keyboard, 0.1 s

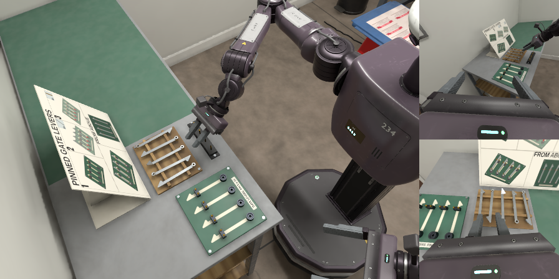R -113 837 542, -62 67 -41, -61 -8 79, 28. L 180 644 140, -88 36 31, 41 28 87, 110. Base. Camera 951, -6 84 54, 100 7 0

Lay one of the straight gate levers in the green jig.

R> a4 f13 s15 k1 e2 l1
